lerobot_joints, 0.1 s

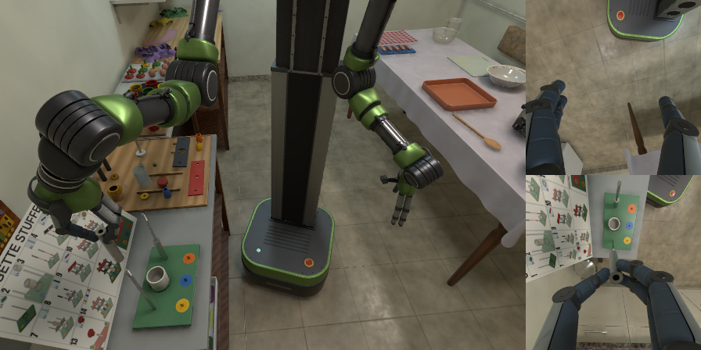R joints -3 39 75 -35 -94 -125, 705 -246 368, -3 0 -100, -49 87 2, 7, tips 0 -12 145, 12 12 147, -12 11 147. L joints 47 -18 90 -28 -100 -45, 171 390 24, 0 0 -100, -100 0 0, 126, tips 0 75 145, 12 -74 147, -12 -74 147. Torso joints 816. Base. Camera 908 130 809, -68 -21 -70, -27 96 -2
{"right_j1.pos": -3.4, "right_j2.pos": 38.9, "right_j3.pos": 75.0, "right_j4.pos": -35.2, "right_j5.pos": -94.3, "right_j6.pos": -125.2, "right_grip.pos": 5, "right_thumb_x.pos": 0.0, "right_thumb_y.pos": -12.0, "right_thumb_z.pos": 145.2, "right_index_x.pos": 11.5, "right_index_y.pos": 12.1, "right_index_z.pos": 146.7, "right_middle_x.pos": -11.5, "right_middle_y.pos": 11.3, "right_middle_z.pos": 146.5, "left_j1.pos": 46.9, "left_j2.pos": -18.2, "left_j3.pos": 90.1, "left_j4.pos": -28.2, "left_j5.pos": -100.4, "left_j6.pos": -44.7, "left_grip.pos": 100, "left_thumb_x.pos": 0.0, "left_thumb_y.pos": 75.2, "left_thumb_z.pos": 145.4, "left_index_x.pos": 11.5, "left_index_y.pos": -74.1, "left_index_z.pos": 146.5, "left_middle_x.pos": -11.5, "left_middle_y.pos": -74.1, "left_middle_z.pos": 146.5, "t1.pos": 815.9, "forward.pos": 0.0, "left.pos": 0.0, "turn_left.pos": 0.0}

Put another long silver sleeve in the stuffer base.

{"right_j1.pos": -3.6, "right_j2.pos": 39.0, "right_j3.pos": 73.0, "right_j4.pos": -35.0, "right_j5.pos": -92.4, "right_j6.pos": -123.9, "right_grip.pos": 0, "right_thumb_x.pos": 0.0, "right_thumb_y.pos": -4.7, "right_thumb_z.pos": 142.4, "right_index_x.pos": 11.5, "right_index_y.pos": 4.4, "right_index_z.pos": 143.9, "right_middle_x.pos": -11.5, "right_middle_y.pos": 5.9, "right_middle_z.pos": 144.5, "left_j1.pos": 46.9, "left_j2.pos": -18.2, "left_j3.pos": 90.2, "left_j4.pos": -28.2, "left_j5.pos": -100.4, "left_j6.pos": -44.8, "left_grip.pos": 100, "left_thumb_x.pos": 0.0, "left_thumb_y.pos": 75.2, "left_thumb_z.pos": 145.4, "left_index_x.pos": 11.5, "left_index_y.pos": -74.1, "left_index_z.pos": 146.5, "left_middle_x.pos": -11.5, "left_middle_y.pos": -74.1, "left_middle_z.pos": 146.5, "t1.pos": 815.9, "forward.pos": 0.1, "left.pos": 0.0, "turn_left.pos": 0.0}
